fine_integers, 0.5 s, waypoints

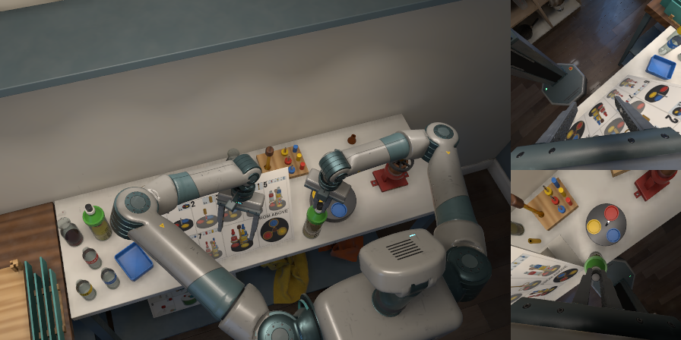R 463 -74 213, 0 0 -100, -71 -70 0, 19. L 455 212 230, -26 17 -95, 55 83 0, 90. Base. Camera -111 404 1678, 45 -19 -87, -31 -95 4
46273,-7384,21304,-28964,12162,-18,1886,45486,21180,22974,-8199,-27158,-1298,8960,0,0,0

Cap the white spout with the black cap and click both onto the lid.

46273,-7384,19504,-28995,12176,-2,0,45514,21126,22970,-8216,-27141,-1239,8960,2,40,0
